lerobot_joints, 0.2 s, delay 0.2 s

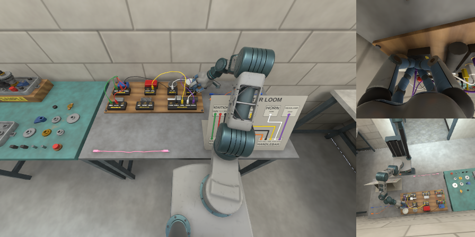R joints 11 -1 37 97 -40 28 -105, 695 81 905, 26 53 -81, -54 77 33, 12, tips 0 -11 154, 6 0 153, 0 19 158, -15 0 157. Torso joints 577. Base. Head 2 56. Camera 11 165 1536, 56 2 -83, 3 -100 0
{"j1.pos": 11.1, "j2.pos": -0.8, "j3.pos": 36.5, "j4.pos": 97.3, "j5.pos": -39.9, "j6.pos": 28.4, "j7.pos": -105.0, "grip.pos": 7, "thumb_x.pos": 0.0, "thumb_y.pos": -11.5, "thumb_z.pos": 154.5, "index_x.pos": 6.3, "index_y.pos": 0.0, "index_z.pos": 153.2, "middle_x.pos": 0.0, "middle_y.pos": 19.4, "middle_z.pos": 157.5, "ring_x.pos": -14.8, "ring_y.pos": 0.0, "ring_z.pos": 156.9, "t1.pos": 576.5, "forward.pos": 0.0, "left.pos": 0.0, "turn_left.pos": 0.0, "pan.pos": 1.8, "tilt.pos": 56.3}

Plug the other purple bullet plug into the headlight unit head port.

{"j1.pos": 10.3, "j2.pos": -1.0, "j3.pos": 37.8, "j4.pos": 96.7, "j5.pos": -38.0, "j6.pos": 28.5, "j7.pos": -104.5, "grip.pos": 19, "thumb_x.pos": 0.0, "thumb_y.pos": -25.5, "thumb_z.pos": 157.6, "index_x.pos": 25.3, "index_y.pos": 0.0, "index_z.pos": 157.2, "middle_x.pos": 0.0, "middle_y.pos": 25.5, "middle_z.pos": 157.5, "ring_x.pos": -26.1, "ring_y.pos": 0.0, "ring_z.pos": 157.5, "t1.pos": 576.3, "forward.pos": -0.1, "left.pos": 0.0, "turn_left.pos": 0.0, "pan.pos": 1.8, "tilt.pos": 56.3}
